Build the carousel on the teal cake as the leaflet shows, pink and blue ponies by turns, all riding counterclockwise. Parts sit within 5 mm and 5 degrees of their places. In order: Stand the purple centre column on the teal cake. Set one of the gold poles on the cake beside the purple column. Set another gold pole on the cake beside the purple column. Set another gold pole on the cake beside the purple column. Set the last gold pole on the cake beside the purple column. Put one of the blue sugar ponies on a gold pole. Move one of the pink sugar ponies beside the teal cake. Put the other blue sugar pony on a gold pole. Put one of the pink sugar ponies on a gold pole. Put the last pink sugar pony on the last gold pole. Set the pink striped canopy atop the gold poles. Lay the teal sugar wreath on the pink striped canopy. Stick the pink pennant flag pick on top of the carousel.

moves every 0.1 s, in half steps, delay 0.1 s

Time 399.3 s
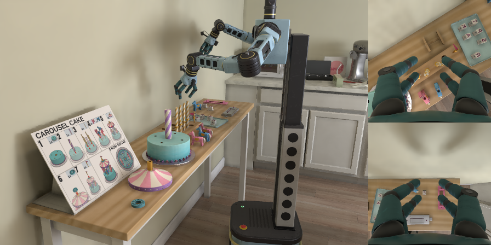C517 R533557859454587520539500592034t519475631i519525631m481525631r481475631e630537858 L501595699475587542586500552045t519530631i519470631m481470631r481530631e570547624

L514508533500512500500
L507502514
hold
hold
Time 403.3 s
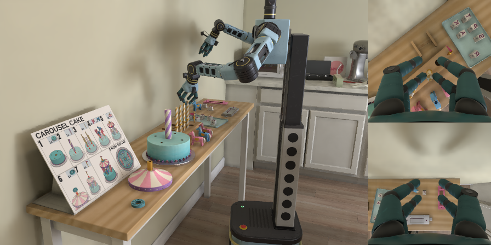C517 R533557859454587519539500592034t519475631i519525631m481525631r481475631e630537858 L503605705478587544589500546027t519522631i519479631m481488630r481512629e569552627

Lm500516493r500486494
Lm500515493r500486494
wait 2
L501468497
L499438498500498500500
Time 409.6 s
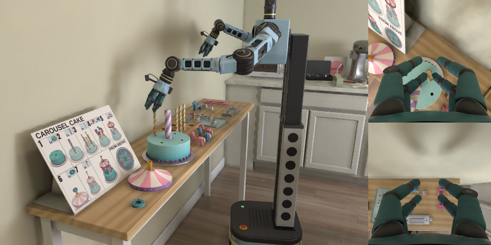C517 R533557859454587519539500592034t519475631i519525631m481525631r481475631e630537858 L463595628452587491479499598028t519522631i519479631m481489630r481512630e565543624

L503510501
L503506501
hold
hold
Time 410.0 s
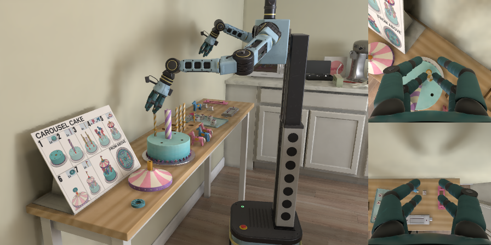C517 R534557859454587519539500592034t519475631i519525631m481525631r481475631e630537858 L463596628452587491479499598028t519522631i519479631m481489629r481512630e565543625

Lm500507497r500493497
Lm500500501r500499500
Lt500502500i500498500m500498500r500502500
Lt500504500i500496500m500496500r500504500
Lt500501500i500498500
Li500499500
Lt500499500m500492501r500508501
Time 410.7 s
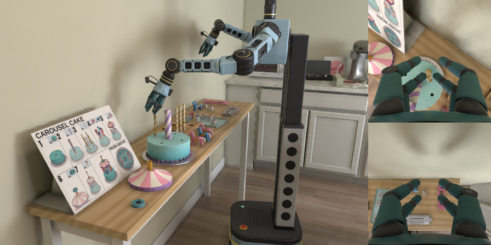C517 R533557859454587519539500592034t519475631i519525631m481525631r481475631e630537858 L463597628452587491479499598032t519524631i519476631m481485630r481516630e565543625

Lm500492501
Lm500492501r500507501
hold
hold
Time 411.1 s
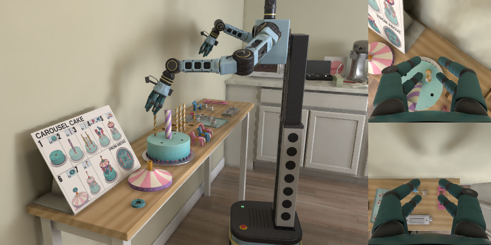C517 R533557859454587519539500592034t519475631i519525631m481525631r481475631e630537858 L463596628452587491479499598032t519524631i519476631m481477631r481523631e565543625

hold
Lr500501500
hold
L502484499t500497499i500504499m500504499r500496499
L502458499t500491498i500515496m500514496r500485496
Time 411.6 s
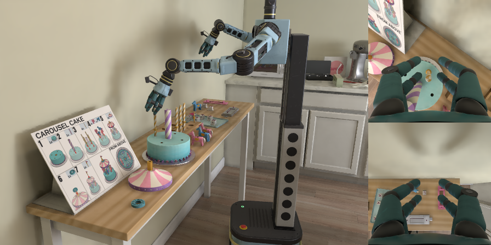C517 R533557859454587519539500592034t519475631i519525631m481525631r481475631e630537858 L463596628452587491479499598032t519524631i519476631m481476631r481524631e565543625

L507436508500502500500t500496499i500507498m500507498r500493498
L517430524500506500500t500489497i500516495m500516495r500484495
L529440549500512500500t500504501i500493502m500493502r500507502
L542460574500516500500t500505502m500492503
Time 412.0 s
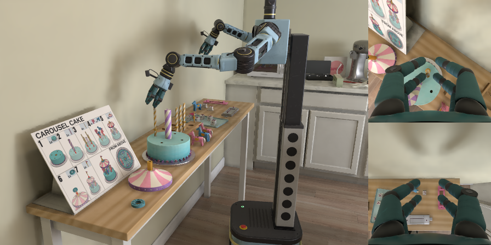C517 R533557859454587520539500592034t519475631i519525631m481525631r481475631e630537858 L465585632451587492482499598010t519515629i519489628m481489628r481511628e567540622

L554484596500518500500
L560504606499518498500
L563518610499518498500
L563526610501520497500
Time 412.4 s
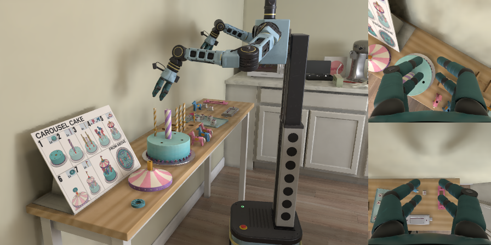C517 R534557859454587519539500592034t519475631i519525631m481525631r481475631e630537858 L472584647451587495491500600027t519522631i519479631m481479631r481521631e570539619

L563530610502520499500
L562530608502520499500
L562530608502520499500
L562530608502520499500
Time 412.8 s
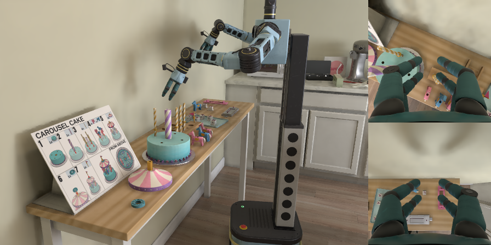C517 R533557859454587520539500592034t519475631i519525631m481525631r481475631e630537858 L484589668451587502503500600027t519522631i519478631m481478631r481522631e571542620

L561530604500518500500
L560530600500518500500
L552524584500516500500
L539518565502512499500
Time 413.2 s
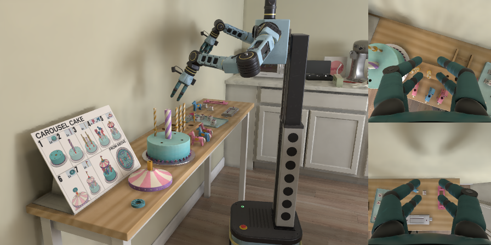C517 R533557859454587519539500592034t519475631i519525631m481525631r481475631e630537858 L493594686451587507514500599027t519522631i519478631m481478631r481522631e570547624

L527510542502508499500
hold
hold
hold
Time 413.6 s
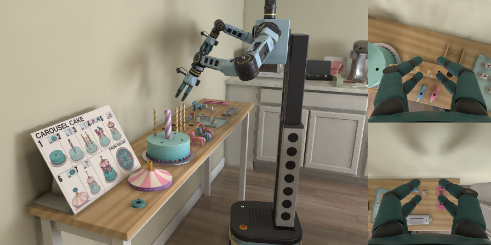C517 R533557859454587519539500592034t519475631i519525631m481525631r481475631e630537858 L496596691451587509517500598027t519522631i519478631m481478631r481522631e569549625

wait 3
L503500497
hold
hold
L501500497
hold
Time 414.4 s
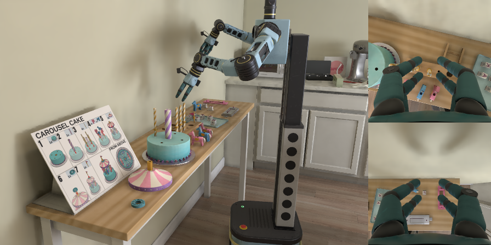C517 R534557859454587519539500592034t519475631i519525631m481525631r481475631e630537858 L496596691451587509517500598027t519522631i519478631m481478631r481522631e570549625

hold
L502520499
L502542499
L502550499
L501542497500500500500
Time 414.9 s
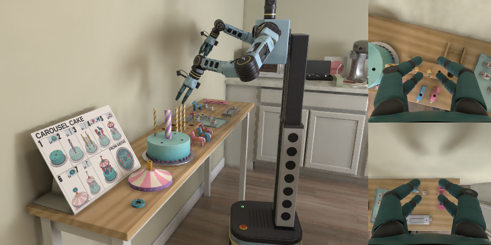C517 R534557859454587519539500592034t519475631i519525631m481525631r481475631e630537858 L496602691452587509517500598027t519522631i519478631m481478631r481522631e570551626

L503528497
hold
hold
hold
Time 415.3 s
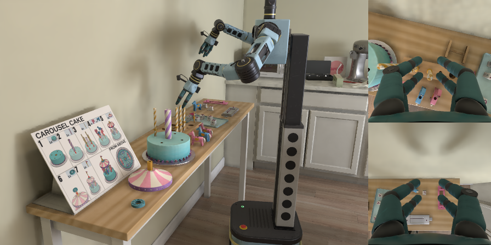C517 R533557859454587519539500592034t519475631i519525631m481525631r481475631e630537858 L496605691452587509517500598027t519522631i519478631m481478631r481522631e571552626

L502498499
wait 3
L502498499
hold
hold
Lm500511499r500489500
Lm500515496r500486497
Lm500515496r500485496
